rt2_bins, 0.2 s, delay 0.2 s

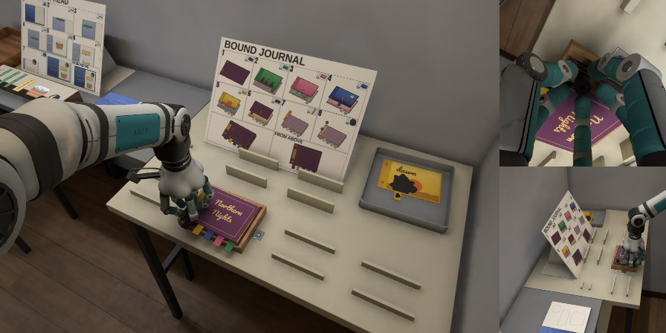R 530 375 52, 1 0 -100, 100 5 1, 28, tips 0 -22 146, 21 -7 146, 13 18 147, -13 18 147, -21 -7 147. Base. Camera 346 -121 703, 41 56 -72, 78 -62 -3

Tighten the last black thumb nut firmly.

0 128 128 128 129 128 207 210 128 128 128 128 128 128 128 128 128 128 128 128 128 128 128 128 128 128
